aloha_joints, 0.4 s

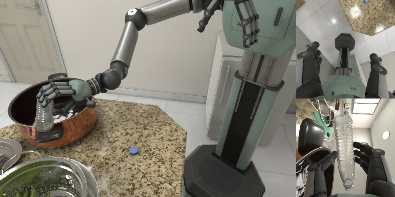R joints 69 47 -100 80 32 -40 72, 829 -335 201, 99 -14 -4, 6 11 99, 38, tips 0 -28 144, 23 26 146, 0 28 146, -23 28 146. L joints 148 13 -107 105 -71 53 -88, 411 11 411, 0 0 -100, 0 -100 0, 126, tips 0 76 145, 23 -74 147, 0 -74 147, -23 -74 147. Torso joints 820. Camera 960 270 610, -56 -58 -59, -71 70 -2
[2.575, 0.226, -1.872, 1.831, -1.247, 0.926, -1.532, 1.00, 0.000, 0.076, 0.145, 0.023, -0.074, 0.147, 0.000, -0.074, 0.147, -0.023, -0.074, 0.147, 1.206, 0.819, -1.737, 1.403, 0.563, -0.696, 1.261, 0.30, 0.000, -0.028, 0.144, 0.023, 0.026, 0.146, 0.000, 0.028, 0.146, -0.023, 0.028, 0.146, 0.820]

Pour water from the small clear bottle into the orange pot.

[2.575, 0.226, -1.871, 1.832, -1.247, 0.926, -1.531, 1.00, 0.000, 0.076, 0.145, 0.023, -0.074, 0.147, 0.000, -0.074, 0.147, -0.023, -0.074, 0.147, 1.183, 0.807, -1.724, 1.384, 0.604, -0.680, 1.291, 0.19, 0.000, -0.014, 0.140, 0.023, 0.020, 0.145, 0.000, 0.020, 0.145, -0.023, 0.020, 0.145, 0.820]
